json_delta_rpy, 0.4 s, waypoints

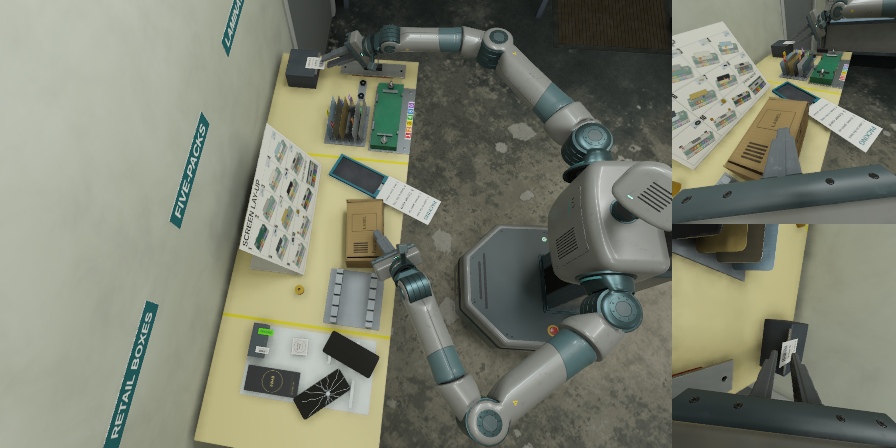R 873 -647 89, 86 -7 -50, 50 -4 87, 24. L 666 30 128, 37 -72 -58, -89 -46 0, 0. Base. Camera 673 433 1360, 9 -33 -94, -99 -7 -7

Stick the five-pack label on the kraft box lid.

{"right": {"position": {"x": 13.3, "y": 0.9, "z": -7.2}, "rotation": {"roll": -0.1, "pitch": 0.0, "yaw": 0.2}, "grip": 0.01}, "left": {"position": {"x": 2.2, "y": 19.5, "z": -13.1}, "rotation": {"roll": 0.2, "pitch": 0.0, "yaw": -2.5}}, "base": {"forward": 0.1, "left": 0.0, "turn_left": 0.0}}
